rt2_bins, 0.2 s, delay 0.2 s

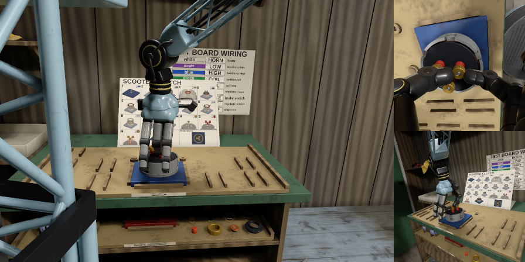R 509 -79 108, 12 0 -99, -99 -8 -12, 13, tips 0 -20 159, 30 101 174, 0 16 161, -30 101 174. Camera -281 -303 405, 95 15 -28, 16 -99 4

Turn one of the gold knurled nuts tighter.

0 128 128 128 128 128 101 255 128 128 128 128 125 129 128 128 128 128 125 129
